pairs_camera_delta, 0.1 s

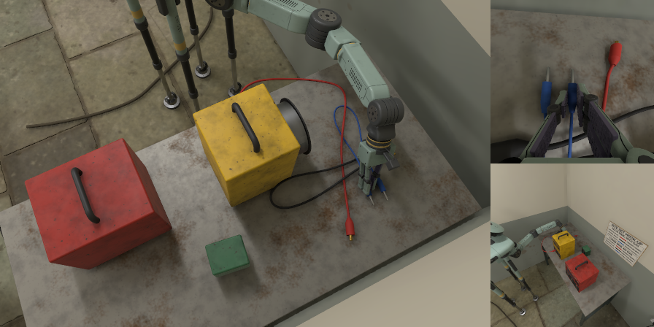R 364 63 1099, 2 80 60, -94 22 -25, 15. Base. Camera 1082, -1 -35 -94

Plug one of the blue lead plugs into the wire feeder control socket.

position x=+2 y=+0 z=+2 rotation rx=+0.2 ry=+0.1 rz=-0.1 grip=-15 | base forward=+0 left=+0 turn_left=+0.0
